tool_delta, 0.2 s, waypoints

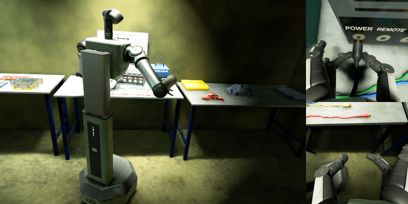R 128 666 1692, -13 68 72, 98 -1 19, 43, tips 0 -31 144, 23 101 131, 0 30 146, -23 100 131. L -358 749 2226, -1 73 68, 99 8 -7, 18, tips 0 19 144, 23 -77 145, 0 -16 146, -23 -77 145. Base. Camera 1669, 3 41 91, 100 -7 0

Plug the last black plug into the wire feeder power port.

R500500500500500500501t500500500i500502498m500500500r500503497 L502501502499498500485t500474487i500500500m500538477r500500500 B500500500
